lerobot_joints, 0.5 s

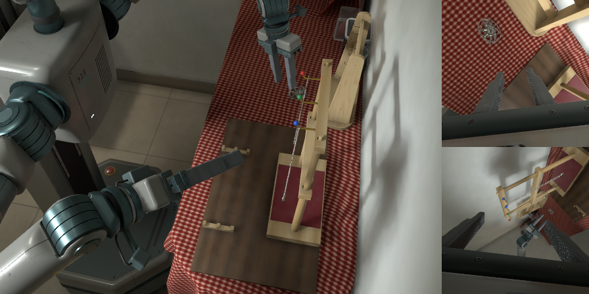R joints 106 88 -74 127 123 -45 -68, 501 -291 458, 58 75 -33, -61 12 -78, 128. L joints 119 51 -125 118 -90 60 -61, 588 263 150, 25 -11 -96, 77 -58 26, 48. Torso joints 598. Base. Camera 616 -713 1113, -13 58 -80, 97 22 0
{"right_j1.pos": 105.7, "right_j2.pos": 88.4, "right_j3.pos": -73.6, "right_j4.pos": 126.9, "right_j5.pos": 123.0, "right_j6.pos": -45.1, "right_j7.pos": -68.0, "right_grip.pos": 100, "left_j1.pos": 119.3, "left_j2.pos": 50.6, "left_j3.pos": -125.0, "left_j4.pos": 118.4, "left_j5.pos": -90.0, "left_j6.pos": 59.5, "left_j7.pos": -61.4, "left_grip.pos": 37, "t1.pos": 597.8, "forward.pos": 0.0, "left.pos": 0.0, "turn_left.pos": 0.0}

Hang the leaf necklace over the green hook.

{"right_j1.pos": 105.7, "right_j2.pos": 88.4, "right_j3.pos": -73.6, "right_j4.pos": 127.0, "right_j5.pos": 123.0, "right_j6.pos": -45.1, "right_j7.pos": -68.1, "right_grip.pos": 100, "left_j1.pos": 115.8, "left_j2.pos": 53.1, "left_j3.pos": -124.2, "left_j4.pos": 103.0, "left_j5.pos": -78.5, "left_j6.pos": 69.2, "left_j7.pos": -104.3, "left_grip.pos": 40, "t1.pos": 598.6, "forward.pos": 0.0, "left.pos": -0.1, "turn_left.pos": 0.0}
